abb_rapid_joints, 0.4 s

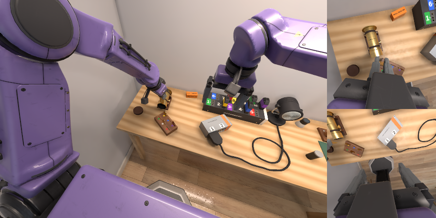R joints 136 28 66 100 98 102 -150, 444 -74 324, 0 0 -100, 0 -100 0, 94. L joints 150 1 7 111 15 -18 -23, 550 172 163, 38 -16 -91, -39 -92 0, 14. Torso joints 663. Camera 120 23 651, 57 19 -80, 31 -95 0
T_ROB_R: MoveAbsJ [136.2,28.0,65.8,100.2,97.6,102.4,-150.4], vmax, fine, tool0;
T_ROB_R: g_MoveTo 94.0;
T_ROB_L: MoveAbsJ [149.8,0.7,7.2,111.1,15.0,-18.5,-22.8], vmax, fine, tool0;
T_ROB_L: g_MoveTo 13.9;
Set_torso [663.1];

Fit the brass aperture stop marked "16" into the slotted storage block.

T_ROB_R: MoveAbsJ [136.2,27.9,65.7,100.2,97.5,102.4,-150.4], vmax, fine, tool0;
T_ROB_L: MoveAbsJ [152.3,8.9,9.4,120.8,7.5,-14.2,-33.9], vmax, fine, tool0;
T_ROB_L: g_MoveTo 0.1;
